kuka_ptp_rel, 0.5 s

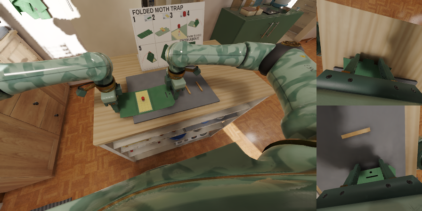R joints 89 45 -89 111 113 -107 12, 463 -197 27, 1 -4 -100, -100 2 -1, 55. L joints 99 24 -101 101 117 -98 15, 471 86 32, 0 5 -100, 100 -2 0, 54. Torso joints 284. Base. Camera 155 -21 445, 52 -16 -84, -29 -96 0

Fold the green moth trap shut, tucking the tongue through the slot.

R: PTP_REL {A1 7.54, A2 -4.05, A3 -2.44, A4 -1.62, A5 10.03, A6 -6.26, A7 5.59}
R: GRIP(54.7)
L: PTP_REL {A1 4.76, A2 -4.28, A3 -0.68, A4 -3.39, A5 8.54, A6 -4.86, A7 1.89}
